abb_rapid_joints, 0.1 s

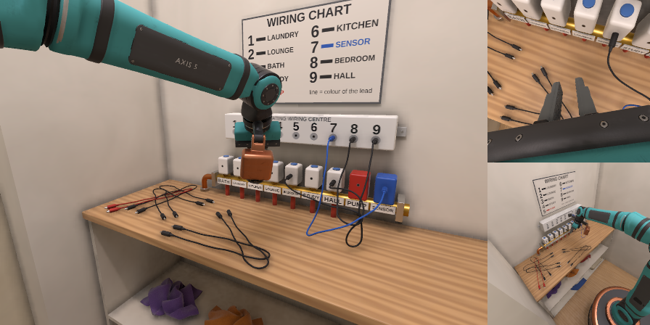R joints 22 3 101 23 58 126, 734 -192 185, 43 18 -88, 39 -92 0, 22. Camera 80 -456 366, 88 41 -25, 42 -91 -2
MoveAbsJ [21.9,2.9,100.8,23.1,57.6,125.5], vmax, fine, tool0;
g_MoveTo 21.7;

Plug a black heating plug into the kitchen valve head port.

MoveAbsJ [18.8,2.2,108.9,27.5,54.4,113.1], vmax, fine, tool0;
